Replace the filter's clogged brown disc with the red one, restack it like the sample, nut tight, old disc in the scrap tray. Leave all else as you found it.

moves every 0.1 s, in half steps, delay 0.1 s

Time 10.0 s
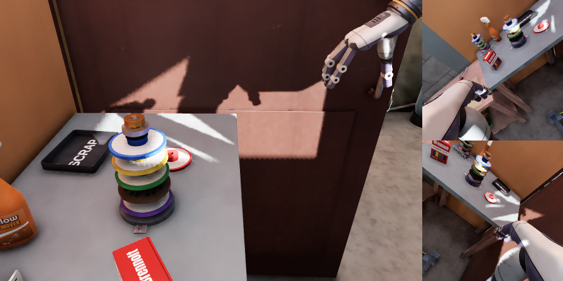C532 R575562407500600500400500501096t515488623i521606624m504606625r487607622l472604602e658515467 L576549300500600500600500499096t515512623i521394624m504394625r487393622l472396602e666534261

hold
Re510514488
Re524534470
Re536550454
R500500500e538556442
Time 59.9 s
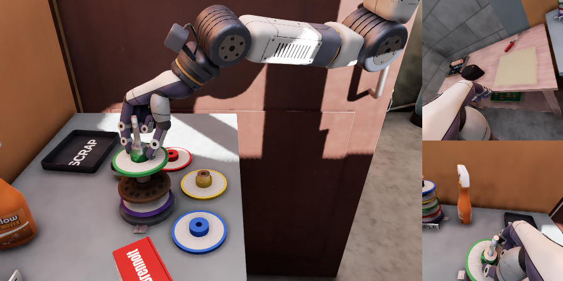C532 R470570359483591461408500540013t515528624i514568625m507543568r490540561l479540555e575540406 L563549245500600500584500554096t515512623i521394624m504394625r487393622l472396602e660535262

R500400502t502518494i503480494m500500497r500501497l500501498
R500404500t501516495i502483495m500500497l500501498
R498418508500502500500t501514496i501484496e468492504
R498440520500504500500m500501498r500501499e474492512
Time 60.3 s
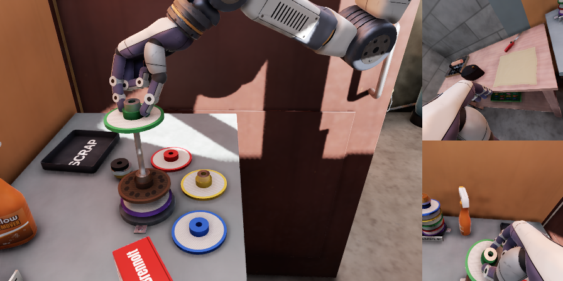C532 R470550359483591461408500540014t515527624i515568625m507543565r490541558l479541552e570539406 L563549245500600500584500554096t515512623i521394624m504394625r487393622l472396602e660535262

R492464544500508500500t501517495i503482495l500501499
R487484570500512500500t502520494i504480494m500501499r499501499
R483498590500516500500t502521494i504479494r499501499
R481508604500518500500i503479493r499501499
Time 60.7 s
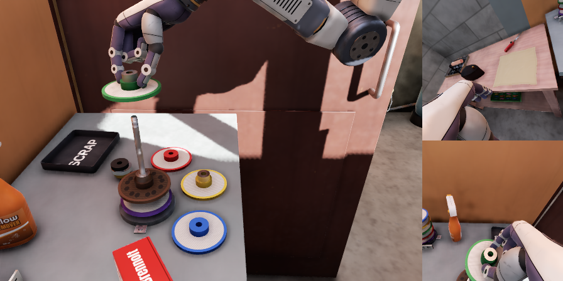C532 R468544370480591462411500546014t515527624i516568625m507545563r490541557l478542551e567538409 L563549245500600500584500554096t515512623i521394624m504394625r487393622l472396602e660535262

R481516610500522500500t502522493i502477493r500502499
R481524612500524500500
R481538606500526500500i504478493e518494524
R481550600500526500500t502521494i504479494
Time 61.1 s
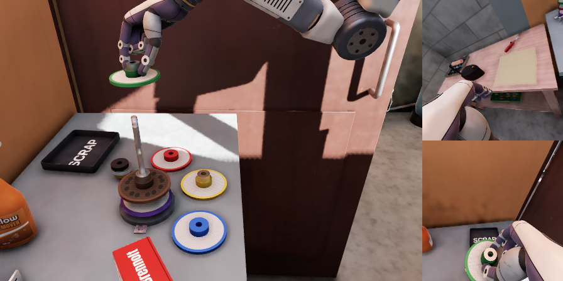C532 R465547389476591465418500557014t515527624i515568625m507545563r490543556l478542551e570537415 L563549245500600500584500554096t515512623i521394624m504394625r487393622l472396602e660535262

R483566592502526500500t501519494i503481494
R485578582502528500500
R489592566500528500500t502518495i502482495
R492602550500528500500t502517495
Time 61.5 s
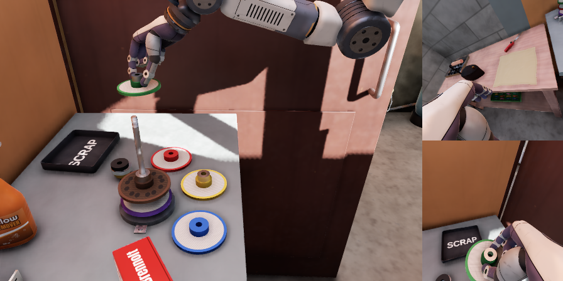C532 R460561411469591471432500573014t515527624i515568625m507545563r490543556l478542551e573536417 L563549245500600500584500554096t515512623i521394624m504394625r487393622l472396602e660534262

R494608536502526500500i503483495e502512466
R496612524502524500500t501516495e496510460
R498608512500522500500e492508458
R500596504500518502500t501517495
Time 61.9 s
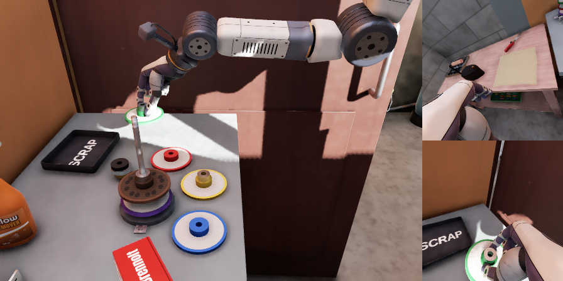C532 R459584418465591477445500584015t515527624i515568625m507545563r490543556l478542551e574539411 L563549245500600500584500554096t515512623i521394624m504394625r487393622l472396602e660535262

R500572498502512502500t502520494i503481494
R500548498t502522493i503480493
R500524498500502500500t501511497i501489497
Rt500499500i499500500
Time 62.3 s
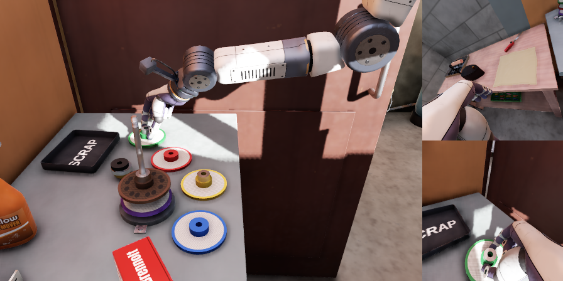C532 R459597418463591480451500587014t515527624i516568625m507545563r490543556l478542551e572539404 L563549245500600500584500554096t515512623i521394624m504394625r487393622l472396602e660535262

R500498500500502500500t500498500i500502500
Rt500496500i500504500
R500498500t500493500i500508500m500499503r500499502l500499501
Rt500493500i500507500m500500506r500496504l500499503
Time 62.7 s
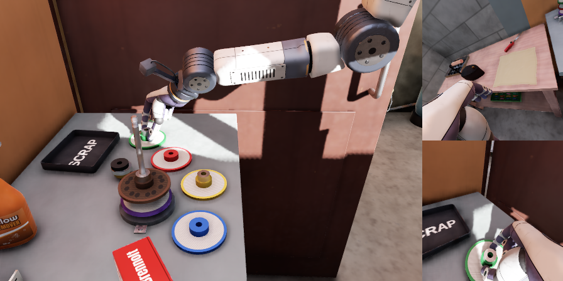C532 R459597418462590480452500588019t515524624i515570625m507545563r490543556l478542551e571539403 L563549245500600500584500554096t515512623i521394624m504394625r487393622l472396602e660535262

Ri500504500m500500506r500499505
R500496500m500500506r500499503l501499506
R500474500m500500505r500501505l500500503
R502448500500498500500m500499505l500500503
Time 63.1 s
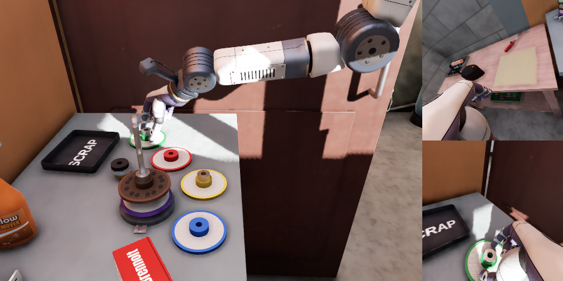C532 R459597419463591480452500588028t514517624i515577625m507544570r490541561l478540556e571539403 L563549245500600500584500554096t515512623i521394624m504394625r487393622l472396602e660535262

R502428498500490500500l500500502
R504424490500480500500r500500502
R508440474500474500500
R516458454500472500500r500499501e522496534
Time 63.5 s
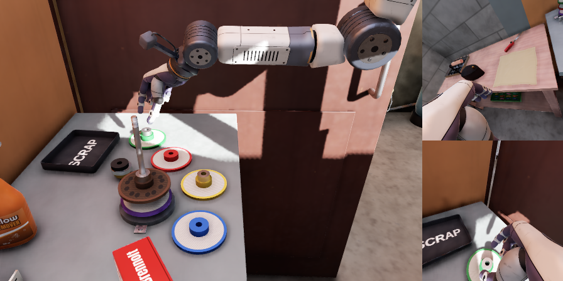C532 R460583417464591477445500583028t514517624i515577625m507543574r490541565l478540558e574539407 L564549245500600500584500554096t515512623i521394624m504394625r487393622l472396602e660535262

R523478430500470500500r500499501l501499501
R531492414500466500500
R535500400498464500500
R537500394498464500500
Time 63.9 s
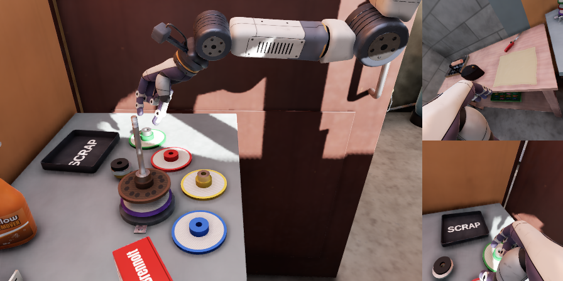C532 R465579402470591470428499569028t514517624i515577625m507543574r490540566l479539559e579539412 L563549245500600500584500554096t515512623i521394624m504394625r487393622l472396602e660535262

R537500394500464498500
R535500394500464500500e512498506
R527502398500468500500
R517502402498472500500
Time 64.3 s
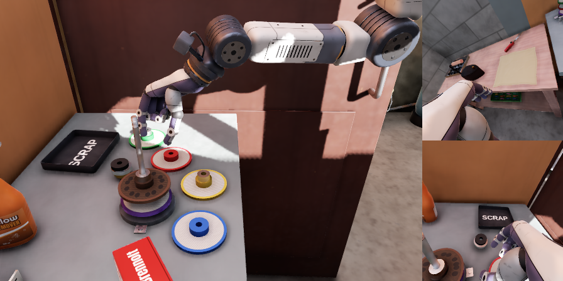C532 R473579381479591464413500549028t514517624i515577625m507543574r490540566l479539559e584539412 L563549245500600500584500554096t515512623i521394624m504394625r487393622l472396602e660535262

R497500408498482500500e474504476
R483504418e458502480
R478516440500498500500t501507499i501493499m500500499e462502480
R484530464t500502500i500498500m499500500e478502480
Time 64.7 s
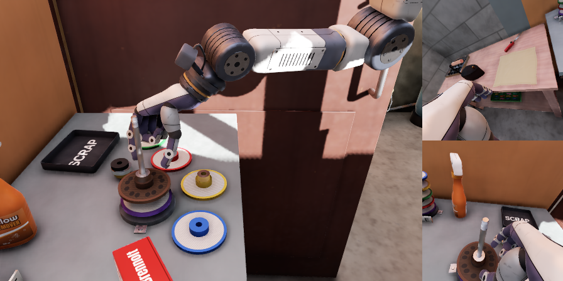C532 R472579363483591461408500540028t514517624i515576625m507543574r490540566l479539559e579540408 L564549245500600500584500554096t515512623i521394624m504394625r487393622l472396602e660535262

R494534482500502500500t501509499i501492499m500500499r500500499l500500499e492502486
R500528494500504500500t500502501i500498501m500500501r500500501l500500501e496500496
R502516500t500510501i500490501l500500501e498498504
R500508502500500500500t499509501i499503501r500500501l500500501e498498506
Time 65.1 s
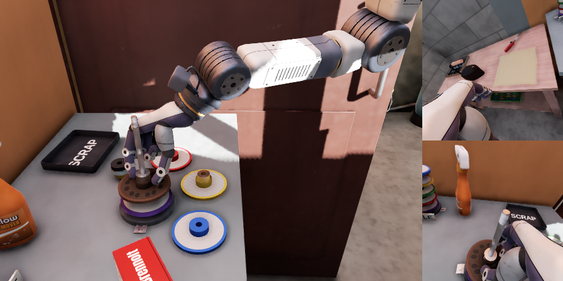C532 R470585359482591462409500541018t515524624i516571625m506543574r490540566l479539559e576540405 L564549245500600500584500554096t515512623i521394624m504394625r487393622l472396602e660535262

R500504500500498500500t501511497i501487496m500500499r500500498l500500499e498500506
Rt503525489i504471488m500500497r500500497l501500497e498500504
R500500500500498500500t505538480i507457478r500500497
R500500500m500500497r500500497l501501497
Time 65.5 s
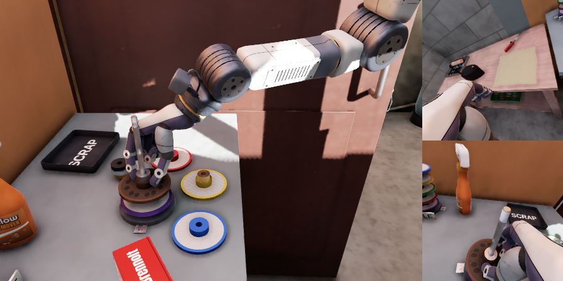C532 R470586359483591462409500540013t516528623i514569625m507543573r490540564l479539558e576540406 L563549245500600500584500554096t515512623i521394624m504394625r487393622l472396602e660535262

Rt505540480i509457478m500500497r500500497l501500497
Rm500500497r500500497
Rm500500497r500500497l500500498
R500494500t504539480m500500497r500500497l500500498
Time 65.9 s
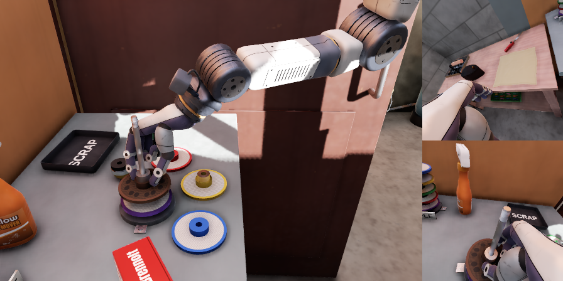C532 R471586359483591461408500540012t516530623i515569625m507543569r490540561l479539555e576540407 L564549245500600500584500554096t515512623i521394624m504394625r487393622l472396602e660535262

R500486502
R500472500m500500497r500501497l500501498
R502454500
R502440500
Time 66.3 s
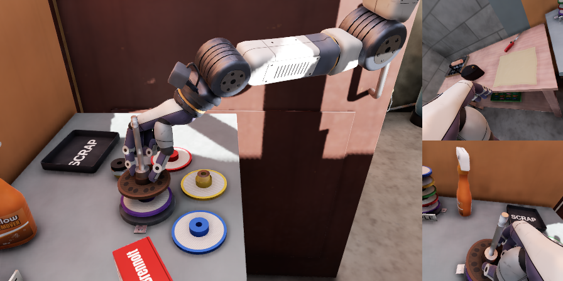C532 R470583359483591461408500540012t515529623i515569625m507543566r491540558l479540553e576540407 L563549245500600500584500554096t515512623i521394624m504394625r487393622l472396602e660535262

R500432502m500501498r499501499l500501499
R500426502
R502424500
R502430500m500501499r500502499l500501499
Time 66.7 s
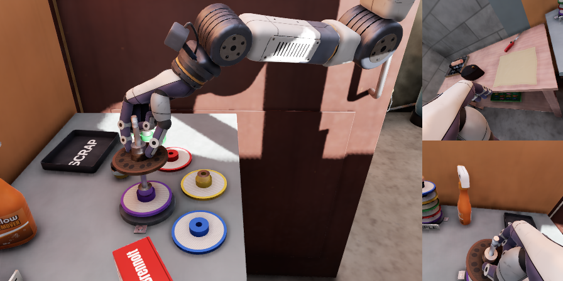C532 R470571359483591461408500540012t515529623i515569625m507544564r490541557l478541552e574539408 L563549245500600500584500554096t515512623i521394624m504394625r487393622l472396602e660535262

R500440502
R500458502
hold
hold
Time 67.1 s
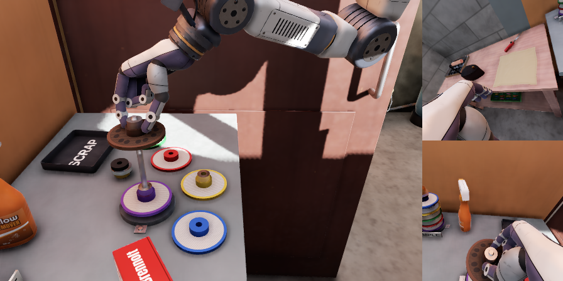C532 R470559359483591461408500540013t515529623i515569625m507545563r490543556l478542551e572539409 L563549245500600500584500554096t515512623i521394624m504394625r487393622l472396602e660535262

hold
R502476500
R502450500
R500432502e472492506
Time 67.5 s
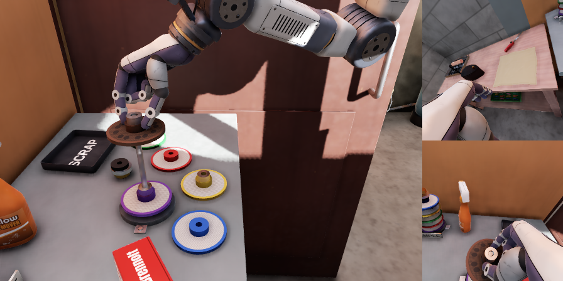C532 R470556359483591461408500540013t515530623i515569625m507545563r490543556l478542551e571539409 L563549245500600500584500554096t515512623i521394624m504394625r487393622l472396602e660535262

R498430504
R488444516500502500500
R472464530500504498500
R450486552500508498500
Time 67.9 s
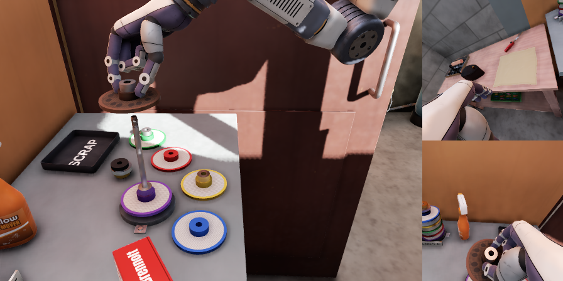C532 R469544361482591461409500541013t515529623i515569625m507545563r490543556l478542551e565537409 L564549245500600500584500554096t515512623i521394624m504394625r487393622l472396602e660535262

R431496567500510500500
R421504579500512500500
R419504583500512500500
R419512585500514500500e458476520
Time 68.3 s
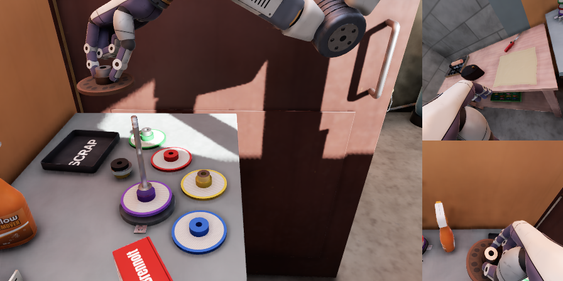C532 R455544375481591463412500547013t515530623i515569625m507545563r490543556l478542551e558534412 L563549245500600500584500554096t515512623i521394624m504394625r487393622l472396602e660535262

R421522581500514502500e462476518
R423538579500516502500
R427554575500518502500
R437570566502518500500
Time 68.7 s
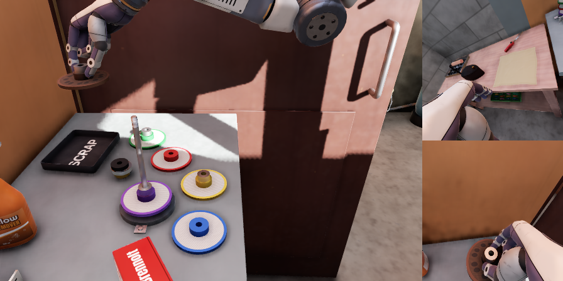C532 R439549392477590464417501556013t515530623i515569625m507545563r490543556l478542551e550529415 L563549245500600500584500554096t515512623i521394624m504394625r487393622l472396602e660534262

R446584556502518500500
R458598544502518500500t503539480i508456478
R468608534500518502500
R480614522500516502500
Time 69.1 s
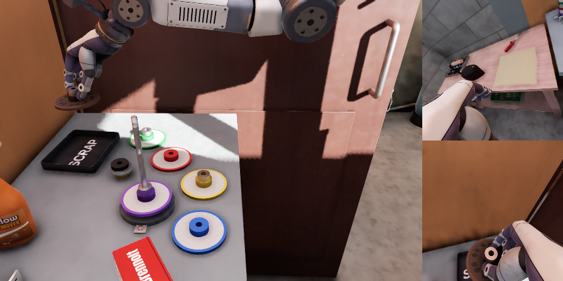C532 R428567403473591468424501565013t514530623i515569625m507545563r490543556l478542551e544527412 L563549245500600500584500554096t515512623i521394624m504394625r487393622l472396602e660534262

R488612512502514502500
R494594504502512500500
R498568498t510538481
R500536498500504500500
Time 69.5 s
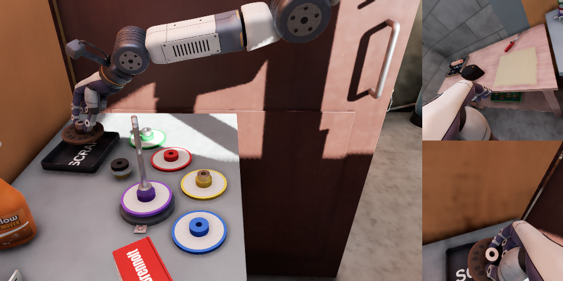C532 R425587406470591470431500572012t508531622i517569625m507545563r490543556l478542551e539525405 L563549245500600500584500554096t515512623i521394624m504394625r487393622l472396602e660534262

Rt512538481i506456477
hold
R502498498
Rt511539480
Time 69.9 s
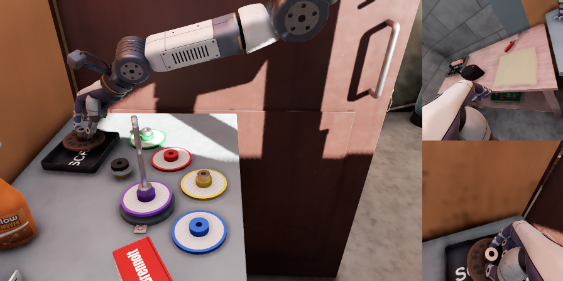C532 R425590406469591471432500573012t511530623i516569625m507545563r490543556l478542551e537524403 L563549245500600500584500554096t515512623i521394624m504394625r487393622l472396602e660534262

hold
R500508500
R500522500
R500530498500498500500
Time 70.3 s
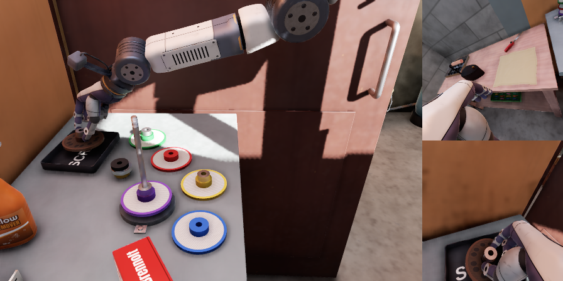C532 R425591405469591471432500573013t517530623i516569625m507545563r490543556l478542551e537524402 L563549245500600500584500554096t515512623i521394624m504394625r487393622l472396602e660534262

R498530498502494500500
R498522500t501522492i503476492
R500510502t499500500i501500500
R502500502500502500500t499498500i500502500
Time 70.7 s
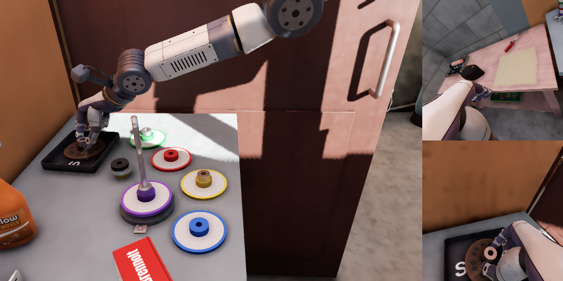C532 R425597405470591471430500571013t518529623i515569625m507545563r490543556l478542551e534522401 L563549245500600500584500554096t515512623i521394624m504394625r487393622l472396602e660534262

Rt500497499i501505500
R500498500498504500500t500490500i500508500m500499503r500499502l500499501
Rt499488500i500509500m500499507r500497503l501497503
R500500498500502500500t498492501i499504501m500498507r500499505l500499504
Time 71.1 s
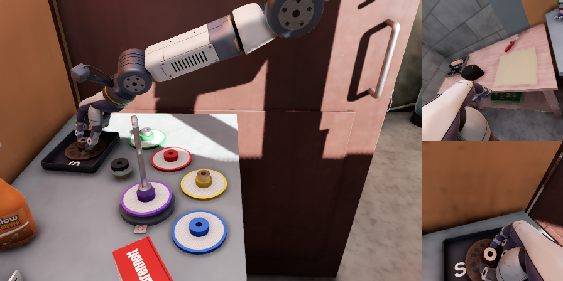C532 R425597405470591471431500572023t517522623i516576625m507544564r490542557l478541551e534522401 L564549245500600500584500554096t515512623i521394624m504394625r487393622l472396602e660534262

Ri499498501m500499507r500499503l500499503
Rm500500505r500501505l501499506
Ri500498500r500499505
Rt499501500r500499505
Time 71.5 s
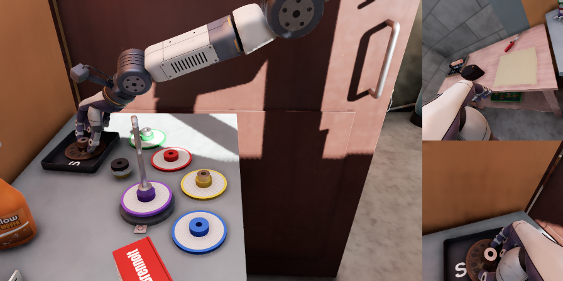C532 R425596405469591471431500573029t516516624i515577626m507543572r490541561l478540555e534522401 L563549245500600500584500554096t515512623i521394624m504394625r487393622l472396602e660534262

R500500500
R500490502500498500500m500500501
R498482504500494500500t500505500i500493500
R498484504t500512500i500487500
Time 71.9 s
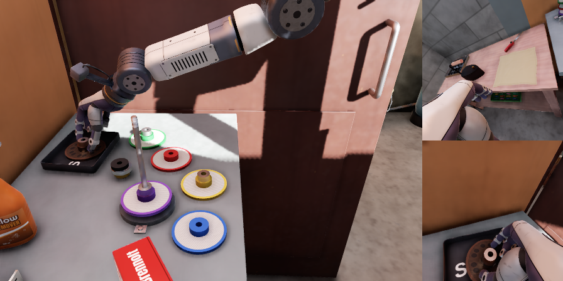C532 R425595405470591471431500572028t515517624i515576626m507543574r490540566l479539559e535523401 L563549245500600500584500554096t515512623i521394624m504394625r487393622l472396602e660534262

R500492500500500500500i500487500
Rt500510500i500493499
R500500500500504500500t500503499i501493498
Rt501514496i503482494m500500498r500500498l500501498
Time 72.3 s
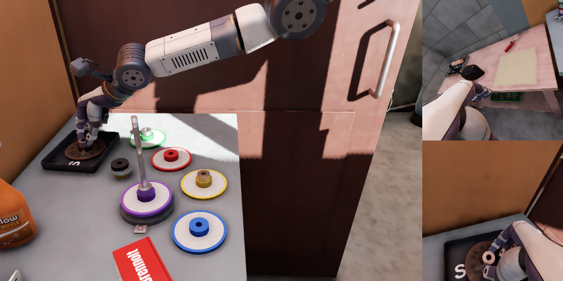C532 R425594406470591471430500572011t515528624i515564626m507543574r490540566l479539559e536523402 L563549245500600500584500554096t515512623i521394624m504394625r487393622l472396602e660534262

R500500500t503524491i505473489m500500497r500500497l500500497
R500500500500502500500t504532487i506469486m500500497
Rt504531487i506471487m500500497r500500497l501500497
Rt503529489i505473488m500500497r500500497
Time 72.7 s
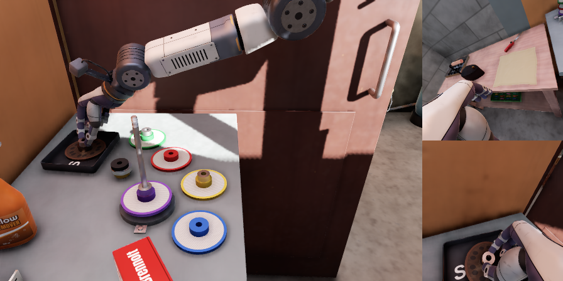C532 R425594406470591471431500573008t515529624i516561625m507544572r490540563l479539557e535523402 L563549245500600500584500554096t515512623i521394624m504394625r487393622l472396602e660534262

Rt503525490i505475489m500500497l501501498
Rt503521493i504478491m500500497r500500497l500501498
R500494500t502515495i503483494m500500497l500500498
R500480500t502513496i502486495m500500497r500501497l500500498
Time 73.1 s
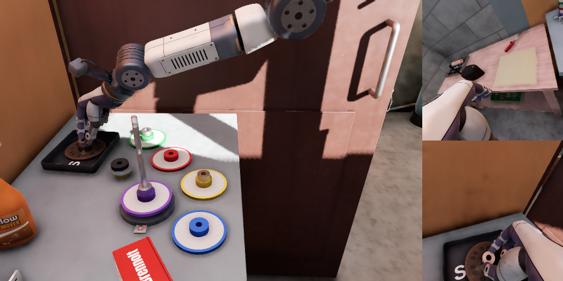C532 R425594406469591471432500573008t515530624i515561625m507544568r490540560l479540554e535523401 L563549245500600500584500554096t515512623i521394624m504394625r487393622l472396602e660534262

R504466500t501511497i502488496m500500497l500501498
R510456498500498500500t502511497m500500497
R526460494500496500500r499501499e542524528
R548476492500494500500t502514496i502487496m499501498r499501499l500501499
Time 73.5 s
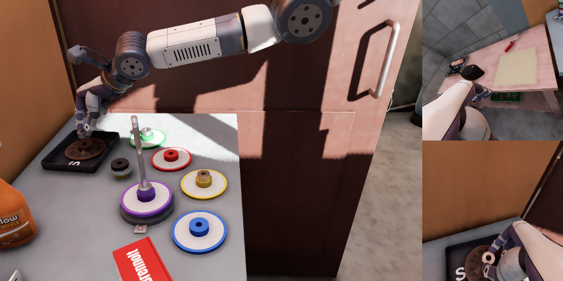C532 R426587405470591471431500573009t515529624i515561625m507544564r490541557l479541552e539526403 L563549245500600500584500554096t515512623i521394624m504394625r487393622l472396602e660534262

R574492489500490500500t502516495i503484495
R594498485500486500500t502518495i503483494r500501499
R606500483500486500500t502518495i503482494
R612500481498484500500r500501499
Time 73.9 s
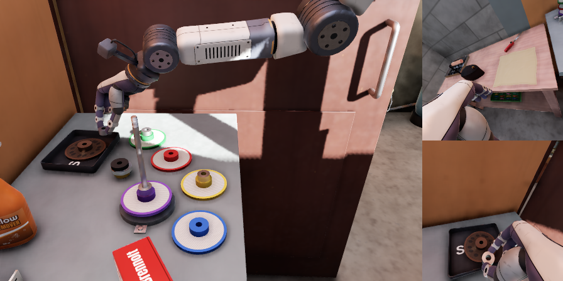C532 R439585403471591470427500568009t516529624i516561625m506545563r490542556l478542551e554533410 L563549245500600500584500554096t515512623i521394624m504394625r487393622l472396602e660535262

R612500481498484500500t501516495i502483494
R610500483500484500500t501515496i502484495
R600500483500486500500t501513496i502486495
R586502485498488500500t501512497i502487496
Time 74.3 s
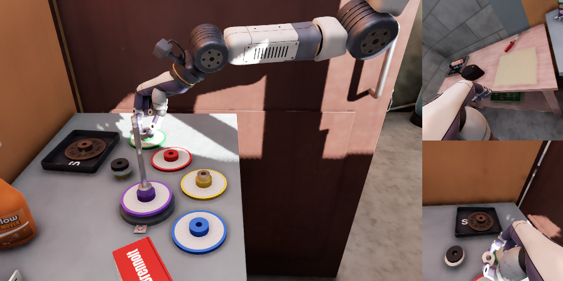C532 R465585399475591467419500559009t515529624i515562626m506545563r490543556l478542551e576537417 L563549245500600500584500554096t515512623i521394624m504394625r487393622l472396602e660535262

R562512488498490500500t502511497i502488496
R538526494t502510498i502489497e532494512
R518538496t501510498i501490497
R506542500
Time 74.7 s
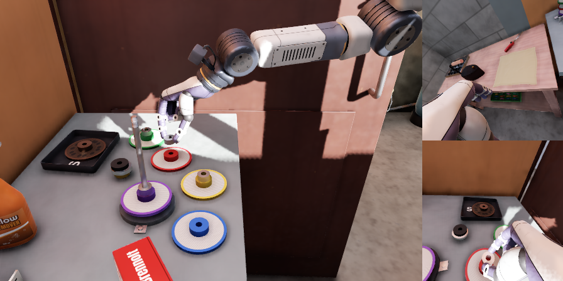C532 R477588397477591465416500555010t516528624i516561626m506545563r490543556l478542551e589536421 L564549245500600500584500554096t515512623i521394624m504394625r487393622l472396602e660535262

R500532500t500509498i501491497
R500516500
Rt501508498i501492498
hold
